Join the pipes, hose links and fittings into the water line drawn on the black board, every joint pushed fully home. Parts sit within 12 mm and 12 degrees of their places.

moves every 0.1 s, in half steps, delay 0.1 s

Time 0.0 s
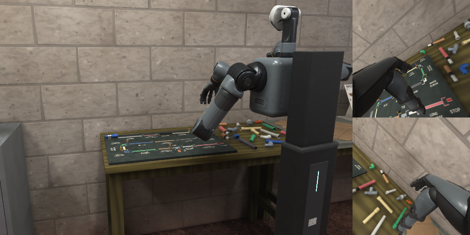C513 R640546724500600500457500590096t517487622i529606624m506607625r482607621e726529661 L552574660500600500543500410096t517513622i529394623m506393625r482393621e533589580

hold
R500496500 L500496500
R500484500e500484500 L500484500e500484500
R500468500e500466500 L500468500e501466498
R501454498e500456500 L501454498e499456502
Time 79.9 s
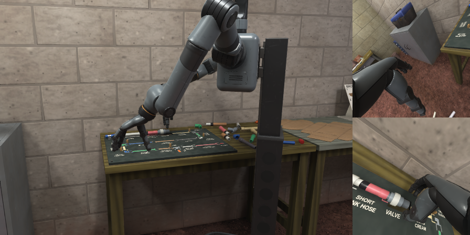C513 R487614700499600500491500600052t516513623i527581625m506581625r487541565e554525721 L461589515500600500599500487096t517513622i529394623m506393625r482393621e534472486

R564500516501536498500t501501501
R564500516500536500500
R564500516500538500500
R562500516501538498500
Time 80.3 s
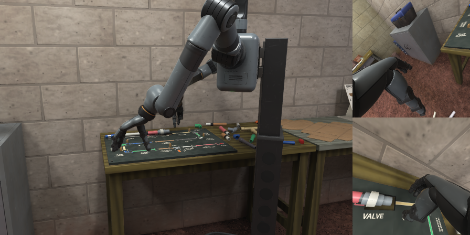C513 R501614704499600500520500598050t517513624i527580625m506580625r487540566e561525723 L461589515500600500599500487096t517513622i529394623m506393625r482393621e534472486

R562500516501536498500
R562500516500536500500
R562500518500536500500
R562500518499536497500
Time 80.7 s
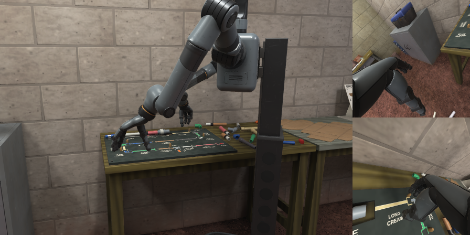C513 R515614708499600501547500588050t517514624i527580625m506580625r487540566e568523725 L461589515500600500599500487096t517513622i529394623m506393625r482393621e534472486

R562500516499536497500
R562500516500536500500
R560498515500536500500
R562498516501538498500
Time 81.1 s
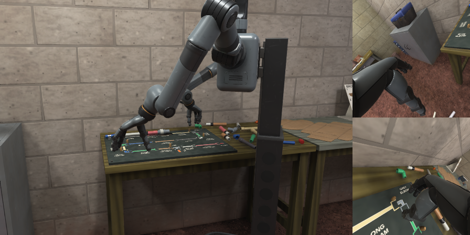C513 R528614711499600500569500572050t517514624i527580625m506580625r487540566e576520727 L461589515500600500599500487096t517513622i529394623m506393625r482393621e534472486

R564500516501538498500
R562500518500536500500
R562500518500536500500
R562500516500536500500
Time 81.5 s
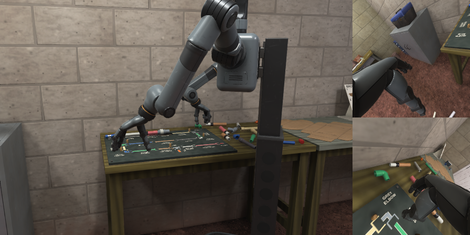C513 R542614715500600501587500549050t517514624i527580625m506580625r487540566e584515728 L461589515500600500599500487096t517513622i529394623m506393625r482393621e534472486

R559500514498534499500
R535500508498522499500
R511500504
hold
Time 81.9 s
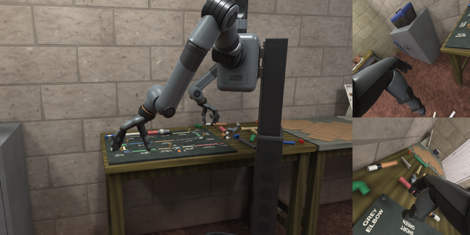C513 R554614718500600500596500528050t517514624i527580625m506580625r487540566e591509729 L461589515500600500599500487096t517513622i529394623m506393625r482393621e534472486

hold
hold
hold
R528500506500514500500
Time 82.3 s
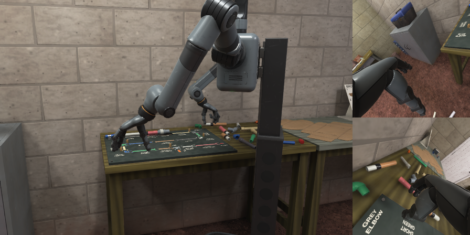C513 R553614718500600500596500527050t517514624i527580625m506580625r487540566e591509729 L461589515500600500599500487096t517513622i529394623m506393625r482393621e534472486

R555500513500530500500
R566498517500538500500
R566498517500538500500
R564500516500536500500
